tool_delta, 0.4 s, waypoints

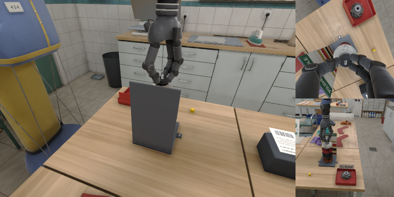R 50 210 461, -1 100 0, 78 1 62, 24, tips 0 -23 175, 15 23 177, -15 22 177. Camera 460, 1 54 84, 100 -1 0

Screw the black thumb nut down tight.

R499502489500500500481t500505498i500496499m500495499
